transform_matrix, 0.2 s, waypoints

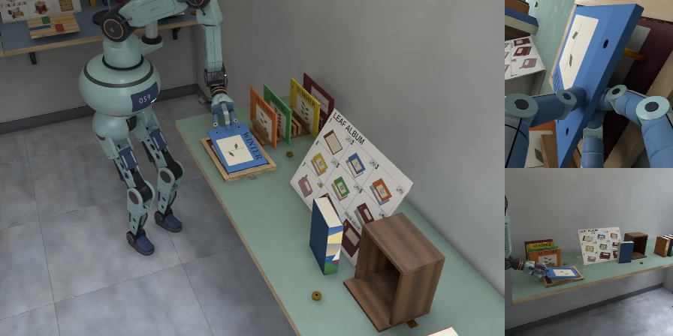R 511 4 56, 73 -56 -39, -27 30 -92, 2, tips 0 -11 145, 7 6 144, -3 6 145. Base. Camera 1644 -1313 1198, -49 63 -61, 79 61 0
matrix: -0.628 -0.265 0.732 0.511 -0.775 0.297 -0.558 0.004 -0.069 -0.917 -0.392 0.056; gripper: 0.002; thumb: 0.000 -0.011 0.145; index: 0.007 0.006 0.144; middle: -0.003 0.006 0.145
base: 0.000 0.000 0.000

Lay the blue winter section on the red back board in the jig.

matrix: -0.627 -0.259 0.735 0.511 -0.775 0.295 -0.558 0.004 -0.072 -0.920 -0.386 0.045; gripper: 0.034; thumb: 0.000 0.017 0.126; index: -0.023 -0.013 0.114; middle: 0.028 -0.016 0.112
